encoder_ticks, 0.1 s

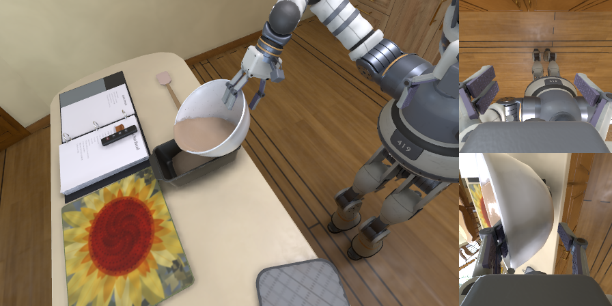R joints 167 52 52 107 -77 -73 138, 458 -268 169, 56 -1 -83, -83 2 -56, 76. L joints 170 22 75 80 -31 -111 62, 265 96 290, 0 0 -100, 0 -100 0, 120. Torso joints 422. Camera 660 226 656, -16 -58 -80, -89 43 -13
3944,2635,2642,3263,1172,1222,3621,76,3984,2295,2897,2961,1701,784,2751,120,422

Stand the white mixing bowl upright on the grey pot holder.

3933,2644,2660,3265,1164,1211,3623,46,3983,2295,2897,2961,1701,784,2751,120,422
